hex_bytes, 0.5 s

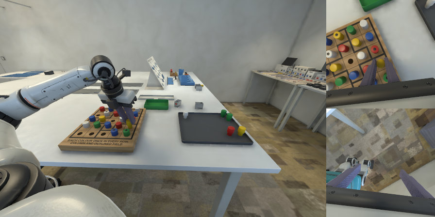R 422 100 -146, 0 100 0, 71 0 -70, 128. L -154 304 462, 11 94 32, 95 0 -31, 26. Base. Head 45 28. Camera 375, 0 46 89, 100 0 0

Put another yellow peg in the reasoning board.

8008008008008008000007BA7FD8C6800800800DE2800800800800800
